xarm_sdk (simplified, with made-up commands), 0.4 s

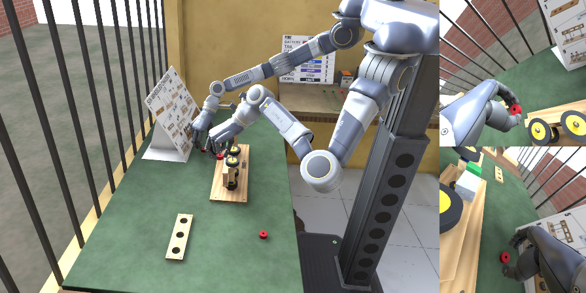R 603 -130 37, 1 3 -100, 50 87 3, 45, tips 15 17 125, 24 77 125, 7 77 125, -10 40 66, -21 39 60. L 507 149 175, 4 0 -100, -96 -27 -4, 19, tips 15 -27 125, 24 -60 126, 6 -62 125, -10 -41 57, -22 -42 51. Base. Camera 423 1048 776, 8 -84 -53, -99 -10 1
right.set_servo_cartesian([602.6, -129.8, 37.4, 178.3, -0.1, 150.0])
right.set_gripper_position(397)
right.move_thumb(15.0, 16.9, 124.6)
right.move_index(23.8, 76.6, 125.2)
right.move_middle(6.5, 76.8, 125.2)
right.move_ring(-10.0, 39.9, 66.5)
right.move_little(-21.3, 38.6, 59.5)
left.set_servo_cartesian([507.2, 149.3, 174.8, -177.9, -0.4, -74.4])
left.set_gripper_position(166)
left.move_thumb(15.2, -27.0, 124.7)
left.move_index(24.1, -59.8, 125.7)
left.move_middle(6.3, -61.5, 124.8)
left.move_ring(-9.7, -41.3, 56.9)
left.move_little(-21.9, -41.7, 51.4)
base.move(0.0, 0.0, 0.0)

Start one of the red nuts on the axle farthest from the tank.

right.set_servo_cartesian([602.4, -130.3, 37.4, 178.4, -0.1, 150.0])
right.set_gripper_position(394)
right.move_thumb(15.2, 17.3, 125.1)
right.move_index(23.7, 76.8, 125.0)
right.move_middle(6.5, 77.0, 125.0)
right.move_ring(-10.0, 40.0, 66.7)
right.move_little(-21.0, 38.5, 59.4)
left.set_servo_cartesian([464.3, 117.9, 174.2, -178.3, 0.2, -56.2])
left.set_gripper_position(36)
left.move_thumb(16.9, -40.1, 121.7)
left.move_index(22.5, -51.9, 123.0)
left.move_middle(6.1, -56.8, 122.8)
left.move_ring(-10.6, -42.7, 55.7)
left.move_little(-21.6, -42.0, 50.6)
base.move(-0.1, 0.1, 0.0)
